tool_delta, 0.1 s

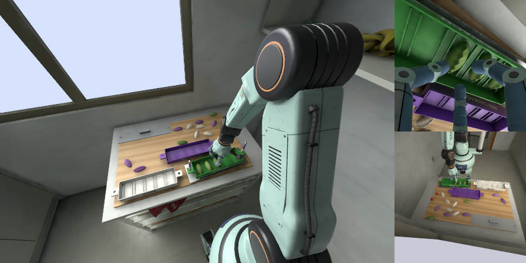R 107 650 368, -11 99 -2, -93 -11 -36, 36, tips 0 -26 146, 22 13 147, -22 13 147. Base. Camera 1552, 0 76 65, 100 0 0

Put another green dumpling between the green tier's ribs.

R496504489501500504503t500498500i501501500m499500500
